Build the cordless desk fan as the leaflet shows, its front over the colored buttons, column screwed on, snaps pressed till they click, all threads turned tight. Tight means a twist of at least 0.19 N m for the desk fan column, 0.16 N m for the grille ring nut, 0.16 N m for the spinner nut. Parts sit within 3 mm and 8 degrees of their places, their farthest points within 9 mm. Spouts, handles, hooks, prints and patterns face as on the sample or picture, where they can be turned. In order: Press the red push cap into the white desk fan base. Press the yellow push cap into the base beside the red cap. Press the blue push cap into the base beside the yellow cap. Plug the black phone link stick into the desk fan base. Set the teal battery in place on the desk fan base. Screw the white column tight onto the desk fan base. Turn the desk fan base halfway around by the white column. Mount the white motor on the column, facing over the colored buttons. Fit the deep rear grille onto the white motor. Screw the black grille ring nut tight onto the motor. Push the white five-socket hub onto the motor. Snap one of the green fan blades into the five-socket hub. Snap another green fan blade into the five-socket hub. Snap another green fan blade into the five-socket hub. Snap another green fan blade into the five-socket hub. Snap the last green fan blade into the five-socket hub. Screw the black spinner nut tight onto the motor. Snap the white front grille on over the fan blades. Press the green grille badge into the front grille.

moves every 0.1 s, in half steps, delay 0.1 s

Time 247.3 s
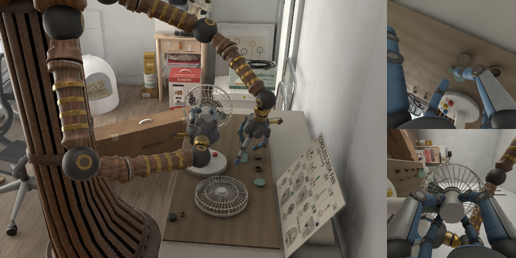C531 R510700620510500599570429493050t500467678i535500678m500536677r466501677e410676508 L562750644486595526585525453027t500523679i646500658m500477679r354500657e509631691

L494522510
L493528512498500501500
L493528512
L493524512
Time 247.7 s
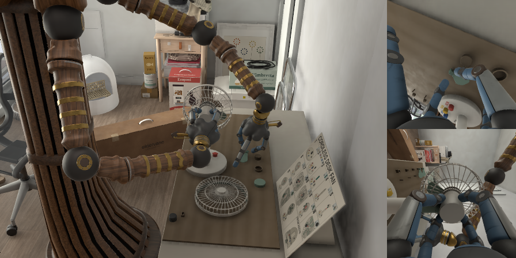C531 R510700620510500599570429493050t500467678i535500678m501536677r466501677e410676508 L561756646486595526584526452027t500523679i646500658m500477679r354500657e508634691

L494518508
L495510504
hold
hold
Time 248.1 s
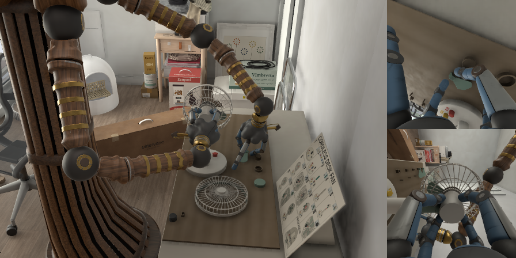C531 R510700620510500599570429493050t500467678i535500678m501536677r466501677e410676508 L561760647486596526584526452027t500523679i646500658m500477679r354500657e507636690

L499498502
hold
Lt500497500m500503500
Lt500495500m500506500
Lt500495500
Lt500495500m500506500
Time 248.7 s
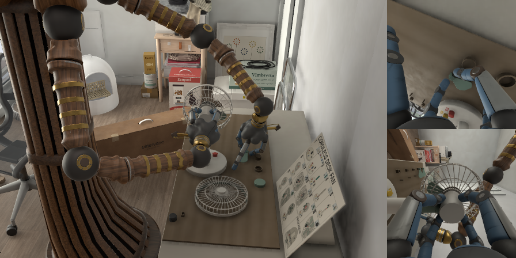C531 R510700620510500599570429493050t500467678i535500678m501536677r466501677e410676508 L561760647486596526584525452017t500518679i646500658m500482679r354500657e507636690

Lt500495500m500506499
Lt500495500m500506499
Lt500497498m500505497
Lt500489493i497500502m500517490r505500504
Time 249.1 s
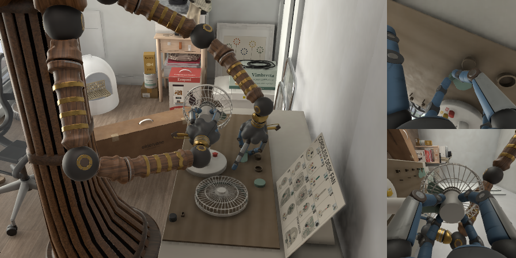C531 R510700620510500599570429493050t500467678i535500678m501536677r466501677e410676508 L561760647486596526584525452010t500515679i646500658m500486679r354500657e507636690

Lt500482488i493500506m500527481r508500506
L496494501t500480487i492500507m500529480r508500506
L496490501t500479486i492500506m501531478r508500506
L499480502t500478485i492500506m501532476r508500506
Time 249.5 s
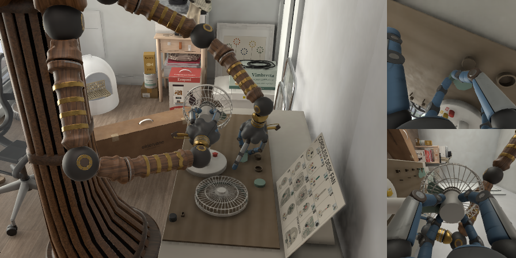C531 R510700620510500599570429493050t500467678i535500678m501536677r466501677e410676508 L561759647486596526584525452007t500513678i638500664m499487678r362500664e507636691

L499472502i492500506r508500505
L499460502i492500505m500533476r508500505e511474511
L496454501t500478485i492500505m500533475r508500505
L498456501i496500503r507500504
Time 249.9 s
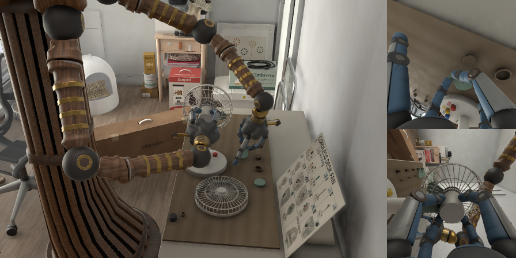C531 R510700620510500599570429493050t500467678i535500678m501536677r466501677e410676508 L561751647486596526584525452006t500513677i628500671m499487678r372500670e509630696

L496468501i494500503r507500504
L498482501i496500502r507500504
Li501500499r506500503
Lr506500503
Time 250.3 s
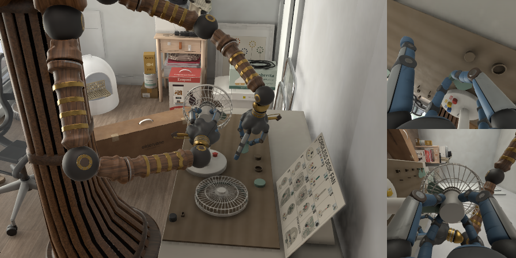C531 R510700620510500599570429493050t500467678i535500678m501536677r466501677e410676508 L561747647486596526584525452006t500513677i619500677m499487678r380500675e510628698

hold
L497498503
L494492508498498501500
Rt499532482i454500471r546500469 L492486517492494500500
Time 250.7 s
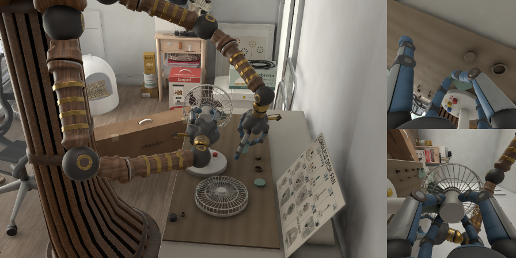C531 R510700620510500599570429493050t500467678i535500678m501536677r466501677e410676508 L561747648486596525584525453006t500513677i624500674m499487678r384500676e510628699

L488474532481484497500e501478583
L483464549470474498500e490474626
L478456554463466502500e468490646
L473456551457464504500e450508647
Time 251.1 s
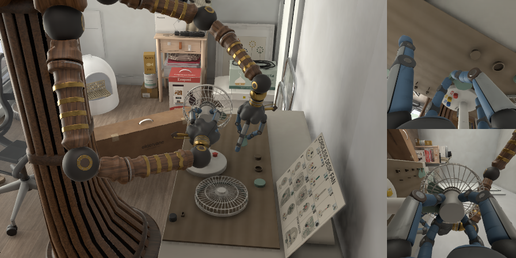C531 R510700620510500599570429493050t500467678i535500678m501536677r466501677e410676508 L557740655484599504592516464006t500513677i624500674m499487678r384500676e507624724

L472456547456462506500e434518641
L467456545455460509500e420532631
L462454542452458514500e407544620
L459450541449456517500e393554607
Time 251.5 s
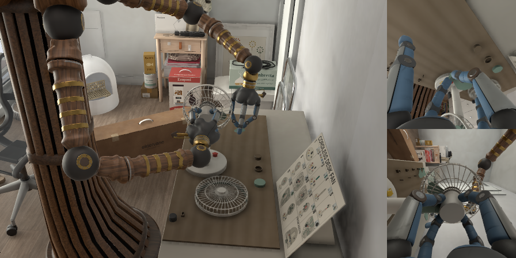C531 R510700620510500599570429493050t500467678i535500678m501536677r466501677e410676507 L549729665483591462599514491006t500513677i624500674m499487678r384500676e490629754

L452448536446456522500e380568592
L445444534441456527500e369580572
L439438526437456534500e363588551
L435434518434458539500e366594525
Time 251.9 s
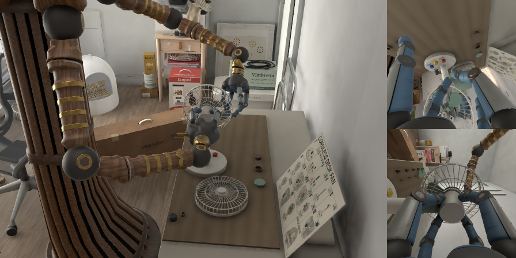C531 R510700620510501599570429493050t500467678i535500678m501536677r466501677e410676507 L538716670486562423592536513006t500513677i624500674m499487678r384500676e462644772

L433434506433464544500e373596500
L431434492432470546500e384594479
L434438471433476548500e399592458
L438446451436482547500e415590441
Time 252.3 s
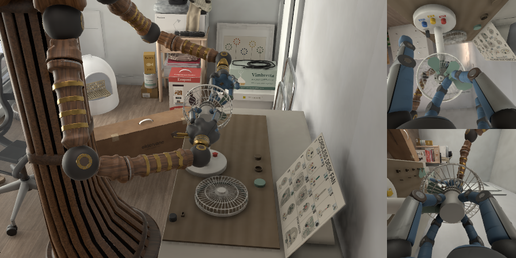C531 R510700620510501599570429493050t500467678i535500678m501536677r466501677e410676507 L526702668492521403575566508006t500513677i624500674m499487678r384500676e435663770

L455464430450490535500e447574436
L473482420469496521500e480552443
L485494438484500511500e497530461
L490498463e503514481
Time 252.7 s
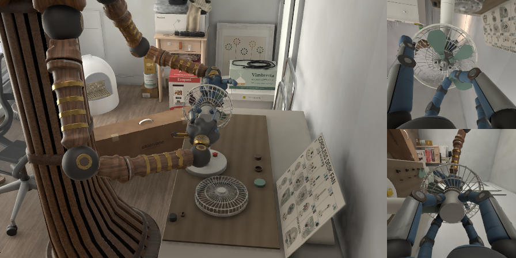C531 R510700620510500599570429493050t500467678i535500678m501536677r466501677e410676508 L519696653496494400561579493006t500513677i624500674m499487678r384500676e427675759

L496498485e504504493
L496498495
hold
hold
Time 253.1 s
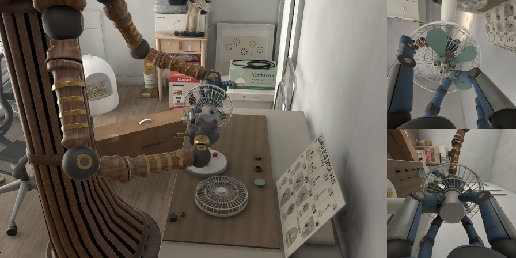C531 R510700620510500599570429493050t500467678i535500678m501536677r466501677e410676507 L519696651496494400561579493006t500513677i624500674m499487678r384500676e427676758

hold
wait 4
L498498492504502499500
L500496485506506498500
L498496480506506498500
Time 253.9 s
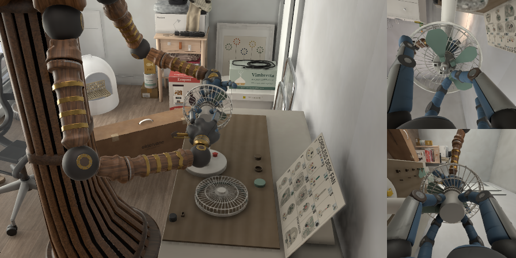C531 R510700620510500599570429493050t500467678i535500678m501536677r466501677e410676508 L519696649493497400562579493006t500513677i624500674m499487678r384500676e429675758

L496498478504504499500
Rt499532482m500456471r546499468 L495498483
L497498488
L496498495
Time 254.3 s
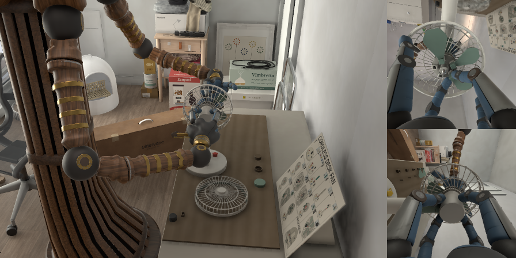C531 R510700620510500599570429493050t500467678i535500678m501536677r466501677e410676507 L519696646492498400562578493006t500513677i624500674m499487678r384500676e431675758

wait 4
L497498497
hold
hold
hold
R498498507 L496498485e507500496
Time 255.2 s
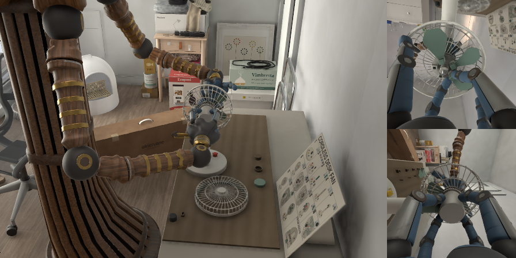C531 R510700620510500599570429493050t500467678i535500678m500536677r466500677e410676508 L519696646492498400562578493006t500513677i624500674m500487678r384500676e431675758

R500498516 L494498473e510502493
R500498523 L495498468
R500500529t500533480i453500469m500457473r544500472 L494498462t500476484m500535474
R499500532 L491496461t500476483m499536472
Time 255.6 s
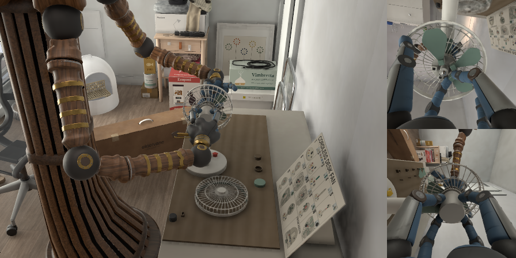C531 R510700620510501600570429494050t500467678i535500678m500536677r466500677e411676508 L519696645490500400562579494006t500513677i624500674m501488677r384500676e434673758

R499500534 L491498461t500475483
L491498461m499537471
L490498463t500474482m499538471
R498500521 L491498476t500473481m499538470
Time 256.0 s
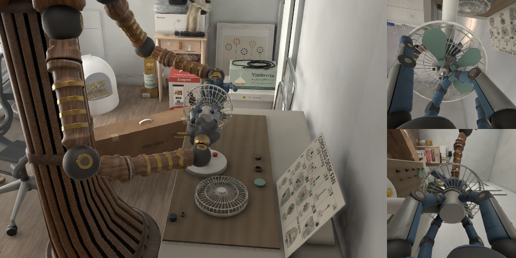C531 R510700620510501599571429493050t500467677i535501678m500536677r466501677e411676508 L519696645489501401561579494005t500513677i623500674m501488677r384500676e434673758

R496498509 L495498489m499538469
R497498503 L498498499
R496498499 L497498505e489506497
R495498497 L497496505
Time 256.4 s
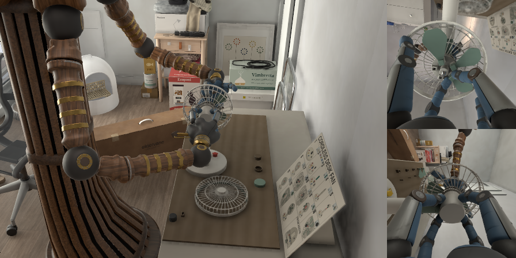C531 R510700620510501599570429493050t500467678i535501678m500536677r466501677e410676508 L518696645490499401561579493006t500513677i623500675m500488677r384500676e433674758

Lt500473481m500538470
L501498504
Lt500474482m499537471
Lt500480487i506500496m499529479
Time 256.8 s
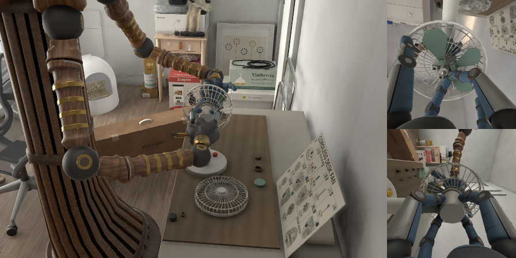C531 R510700620510501599570429493050t500467677i535501678m500537677r465501677e410676508 L518696645491499400561579493006t500513677i623500675m501488677r384500676e432674758

L500496500t500493496i502500499m500511494
L501496496t500501500i501500500m500499500
Lt500501500
L499498498t500502499i499500501m500499499
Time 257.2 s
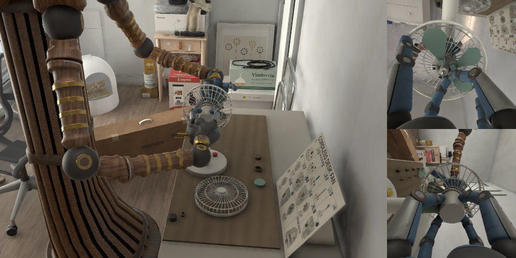C531 R510700620510500599570429493050t500467677i535501678m500537677r465501677e410676508 L519696645491499400562579493011t500516678i624500674m501485678r384500676e432674758

L499500504t500502499i502500499m499499499
L500500515t500506500i506500496m499494500r490500495
L500500535i515500490m499492501r484500491
L500500558501500498500t500504501i518500487m499493501r483500490e496484522
